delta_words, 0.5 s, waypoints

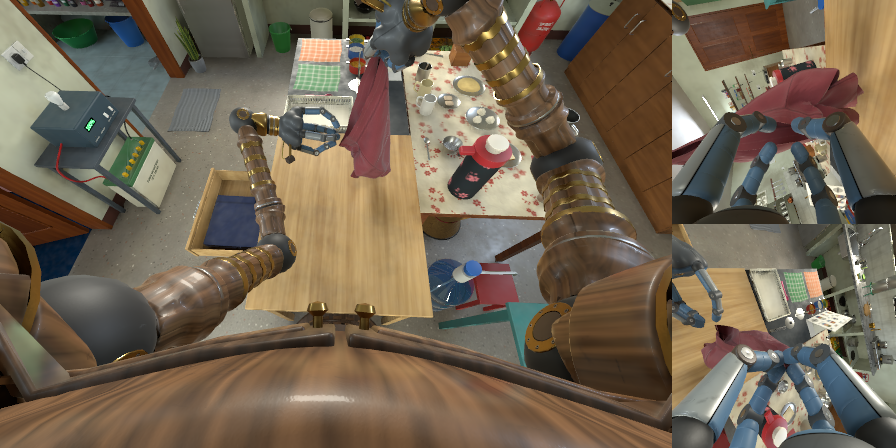R 118 361 658, -15 71 69, 90 -19 39, 5, tips 0 -10 175, 12 -3 176, 3 15 174, -10 0 175. L -11 614 634, 95 28 11, -18 83 -52, 37, tips 0 28 179, 29 0 179, 0 -28 179, -29 0 179. Base. Camera 1076, 0 90 44, 100 0 0

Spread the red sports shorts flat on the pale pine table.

R up 1 tipaway 0 close 5t500512492i477503485m498481488r521500485 L right 25 down 5 away 7 tipaway 0 open 1t500500500i500500500m500500500r500500500 B500500500
